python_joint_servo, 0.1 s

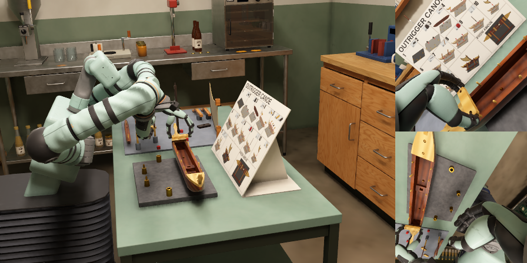R joints 100 130 -55 96 -67 134 -93, 404 -386 232, 31 93 -20, -43 -5 -90, 20, tips 13 23 105, 20 55 105, 5 56 105. L joints 150 20 -85 83 120 -105 128, 517 -164 116, 1 0 -100, -100 1 -1, 56, tips 13 -5 104, 20 -75 105, 6 -74 105. Torso joints 45. Base. Camera 321 -1630 626, 17 93 -32, 98 -19 -5
right.servo_j([1.745, 2.273, -0.966, 1.675, -1.174, 2.335, -1.621])
right.gripper.move(0.020)
right.move_thumb(0.013, 0.023, 0.105)
right.move_index(0.020, 0.055, 0.105)
right.move_middle(0.005, 0.056, 0.105)
left.servo_j([2.622, 0.349, -1.481, 1.448, 2.089, -1.828, 2.230])
left.gripper.move(0.056)
left.move_thumb(0.013, -0.005, 0.104)
left.move_index(0.020, -0.075, 0.105)
left.move_middle(0.006, -0.074, 0.105)
torso.move(0.045)
base.move(0.000, 0.000, 0.000)

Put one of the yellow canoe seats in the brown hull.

right.servo_j([1.745, 2.275, -0.967, 1.674, -1.174, 2.336, -1.623])
left.servo_j([2.610, 0.343, -1.491, 1.462, 2.070, -1.816, 2.240])
left.gripper.move(0.041)
left.move_thumb(0.012, -0.012, 0.104)
left.move_index(0.020, -0.073, 0.105)
left.move_middle(0.006, -0.070, 0.105)
